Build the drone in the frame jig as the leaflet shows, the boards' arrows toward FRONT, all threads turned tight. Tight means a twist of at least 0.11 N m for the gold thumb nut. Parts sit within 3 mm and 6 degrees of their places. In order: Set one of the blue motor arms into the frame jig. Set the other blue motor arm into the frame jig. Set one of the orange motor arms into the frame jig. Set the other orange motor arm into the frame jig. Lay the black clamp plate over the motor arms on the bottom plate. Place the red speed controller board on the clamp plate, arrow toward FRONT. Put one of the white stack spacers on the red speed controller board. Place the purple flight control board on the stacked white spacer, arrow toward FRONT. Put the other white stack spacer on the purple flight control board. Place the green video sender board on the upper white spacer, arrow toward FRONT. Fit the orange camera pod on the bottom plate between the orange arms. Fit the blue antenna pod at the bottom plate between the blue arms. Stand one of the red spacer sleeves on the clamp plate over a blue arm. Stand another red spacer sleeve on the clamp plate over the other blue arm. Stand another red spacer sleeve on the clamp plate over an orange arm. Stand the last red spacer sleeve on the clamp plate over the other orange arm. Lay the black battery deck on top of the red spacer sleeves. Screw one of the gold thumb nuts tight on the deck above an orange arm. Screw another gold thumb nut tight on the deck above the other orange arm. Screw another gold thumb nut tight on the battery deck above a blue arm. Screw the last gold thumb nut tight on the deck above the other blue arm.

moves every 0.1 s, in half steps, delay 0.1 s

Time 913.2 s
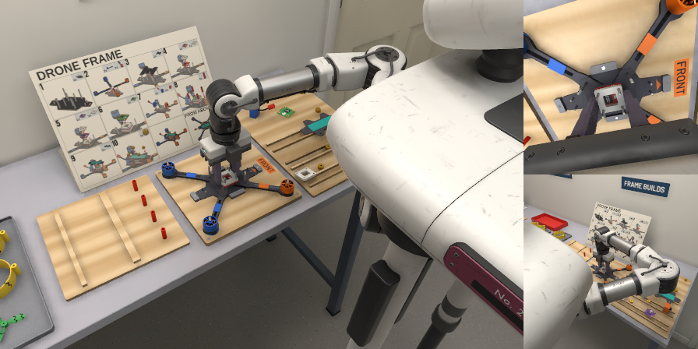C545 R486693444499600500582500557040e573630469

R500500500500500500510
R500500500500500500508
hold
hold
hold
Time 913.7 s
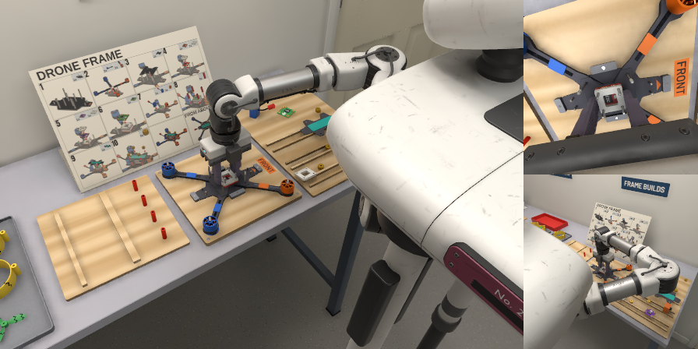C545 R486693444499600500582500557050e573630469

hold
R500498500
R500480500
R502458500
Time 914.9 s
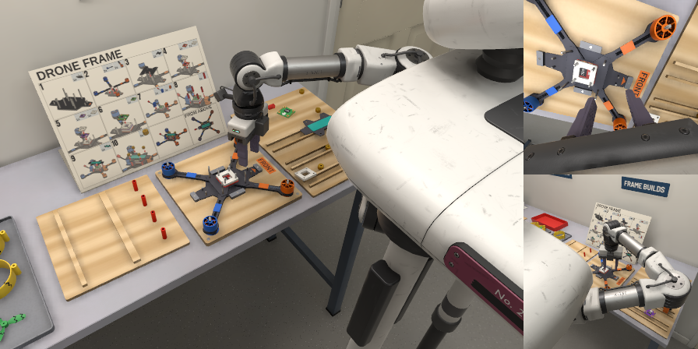C545 R501680450502600496536503593048e589631466

R587500537488404500500e582488467
R587500537487404502500e577478462
R587502537487402504500e571476459
R585500537485402505500e569482458
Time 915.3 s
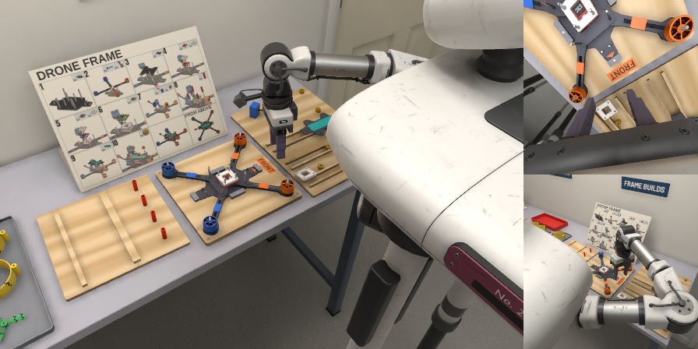C545 R519680458506599491470511595051e605631459

R585498537484404507500e561478457
R585500535484404507500e553468455
R587500537484404509500e547472456
R587500537482404509500e542480459
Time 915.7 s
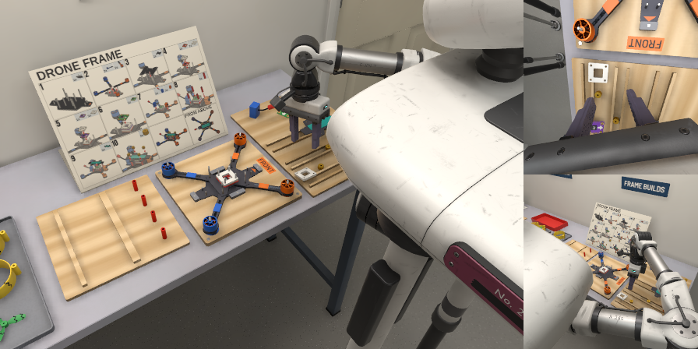C545 R536680465509599486417516554051e618626450

R585500535480404510500e538478460
R583500534481406513500e533482464
R575502533481416513500e524476468
R564508527484428511500e519490477
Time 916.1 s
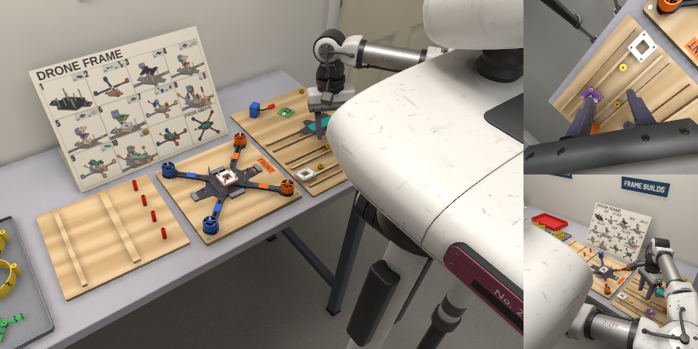C545 R556680473513597480402509481051e628622440

R545514519488448508500
R528518512493466505500
R513512507498484502500
hold
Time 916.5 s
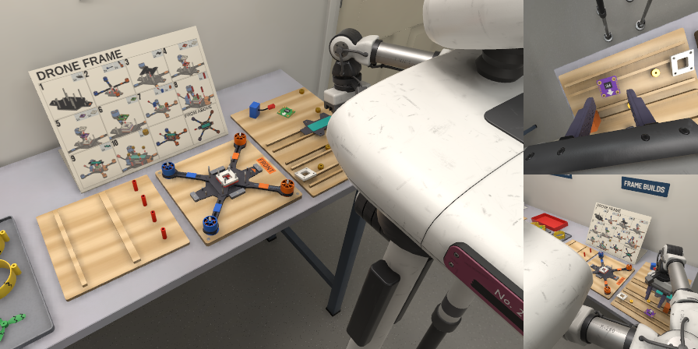C545 R564683476515596477413502450051e630623439

R500500500
hold
R500502500
R503518496
R505536493
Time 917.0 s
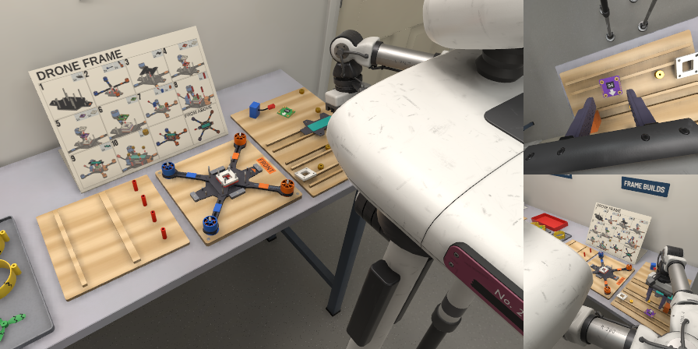C545 R564684476515596477414502450051e630624438

R506548489498500500500
R506550489
R506544489
R506532491500500500482
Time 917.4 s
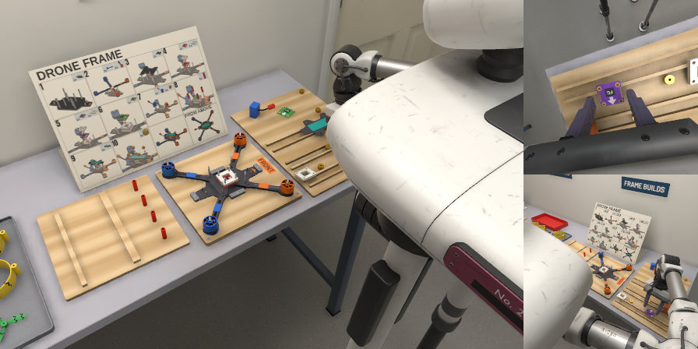C545 R566693474516596476414502450051e631628438

R503518494
hold
hold
hold
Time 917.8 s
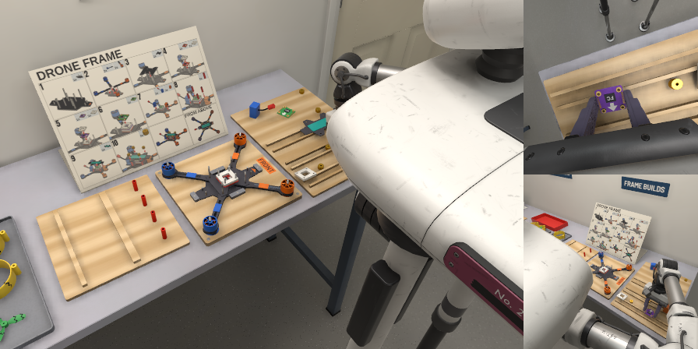C545 R566696473516596476414502450042e632630438

hold
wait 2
R500476500
R500452500
R498438500
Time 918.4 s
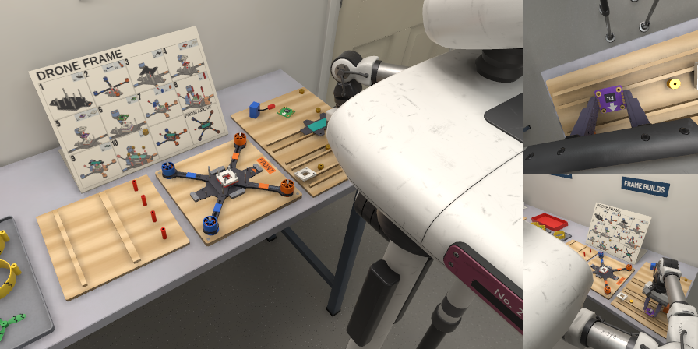C545 R566692473516596477414502450041e632628437

R491440496502504500500
R464450487507518497500
R434464475511536496500
R401482463513550494500e457460533
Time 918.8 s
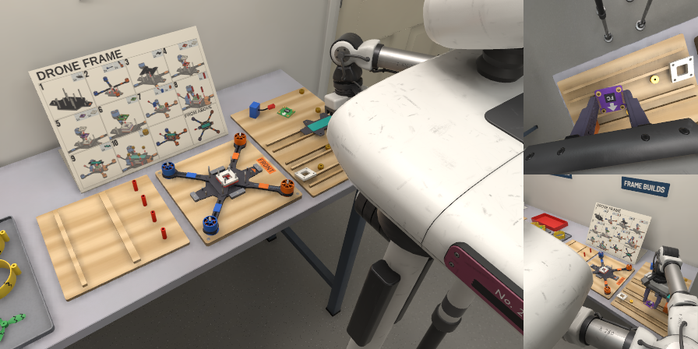C545 R559681471514597479408505461041e629621438

R382494455517560495500e443458540
R373500453519566497500e430458546
R371500453518568499500e427480551
R371500453516568499500e418494558
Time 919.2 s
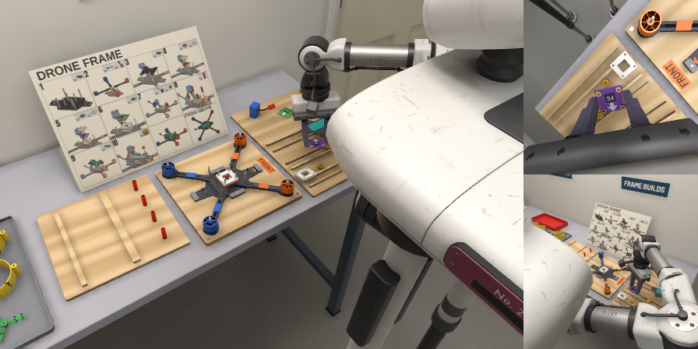C545 R535680462510599486401510505041e616613448

R371502451516568501500e411508560
R371502453516570503500e402506556
R371500451513570505500e393494547
R375500454511568504500e388504544
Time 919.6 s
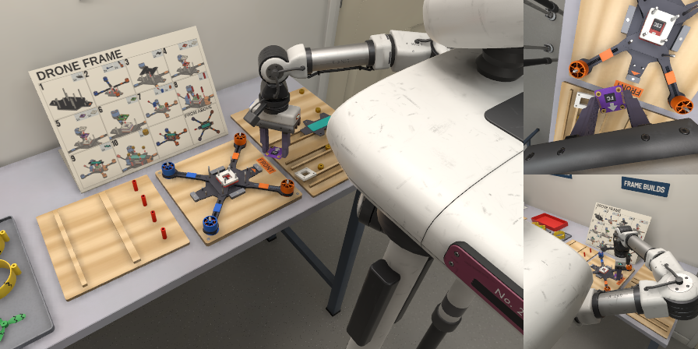C545 R508681452504600493414507551041e596613459

R382502457511564504500e388500533
R401508465509552506500e402494520
R426514472507540505500e424504514
R458520486506524503500e457524514
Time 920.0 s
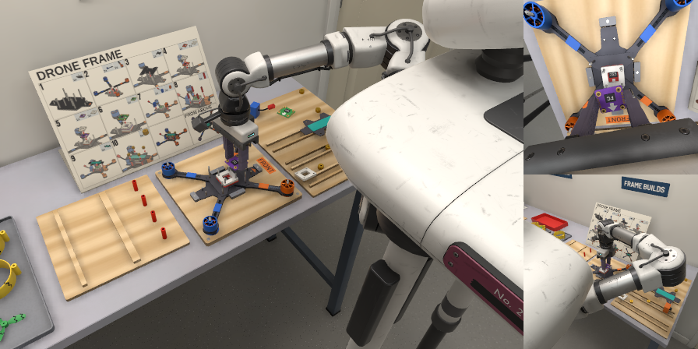C545 R488682445500600499439501579041e576613464

R481524492502512502500e479538514
R496518499
hold
hold
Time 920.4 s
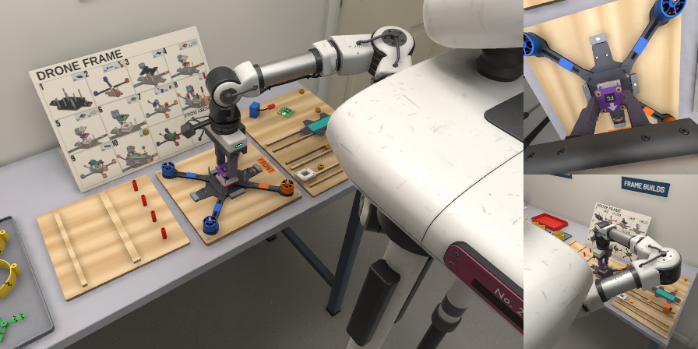C545 R485685444499600500443500582041e573618466

hold
R500500500
hold
R500504500500500498500
R500508500
R500510500
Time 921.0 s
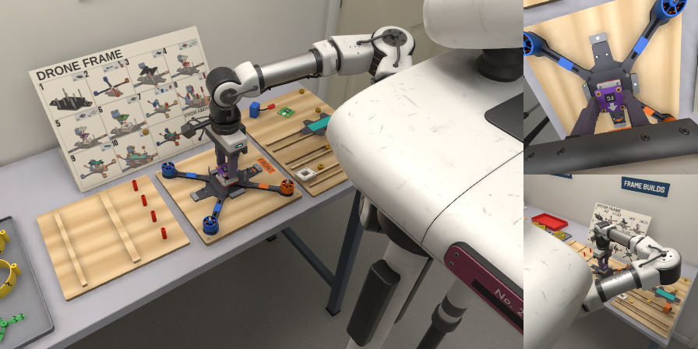C545 R486686444499600500443500582041e573618466

R500512500
R500512500
R500512500
R500512500
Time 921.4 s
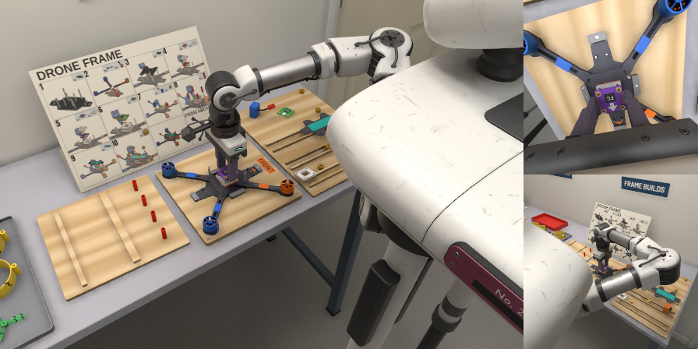C545 R486688444500600500443500582041e573619467

R500512500
R500512500
R500510500
R500508500
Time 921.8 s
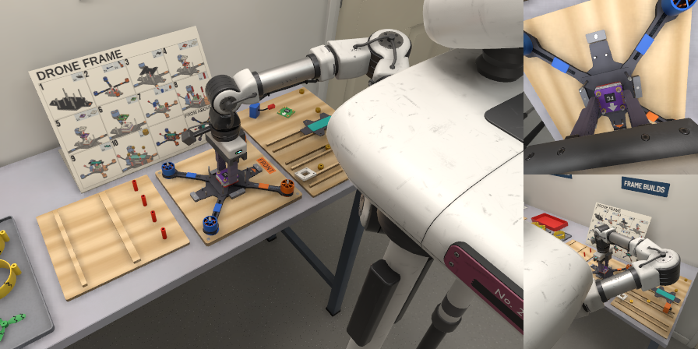C545 R486691444500600500443500582041e573621467

hold
hold
R500500500
hold
hold
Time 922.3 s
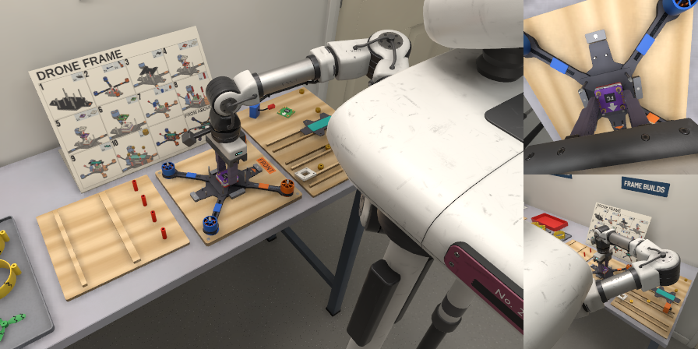C545 R486691444499600500443500582041e573621467

hold
R500500500500500500510
R500500500500500500508
hold
hold
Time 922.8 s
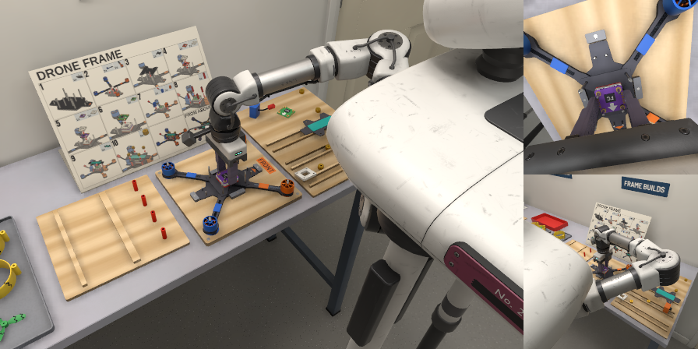C545 R486691444499600500443500582048e573621467

R500496500
R500478500
R502460500500498500500
R511452504500488500500
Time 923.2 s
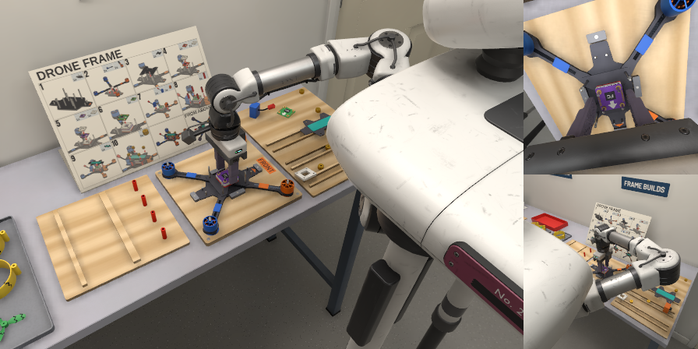C545 R486687444499600500443500582049e573619467

R527458507496474497500
R555472513491452494500
R576484517487430495500
R590492521484416497500
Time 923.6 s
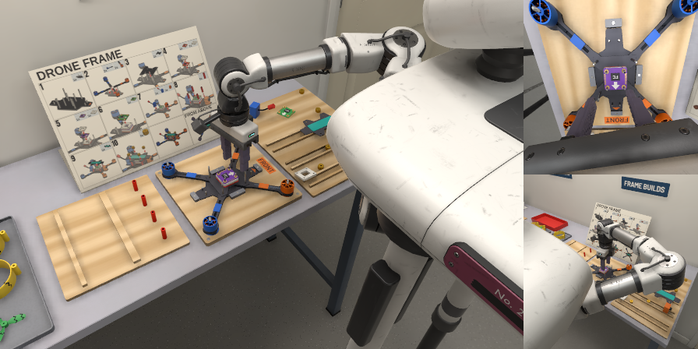C545 R493681446502600496425504566049e579618466

R594496522482412497500
R595500522480410498500
R595500522478410500500
R595502522477410504500e573512469
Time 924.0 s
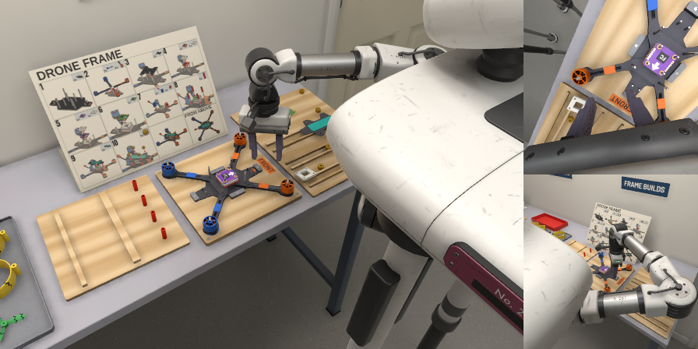C545 R512680450508599487401509510049e596627463

R592506522477416504500e568478462
R580516517479428504500e559488467
R561526514483442505500e539502477
R537532509489464504500e523494484
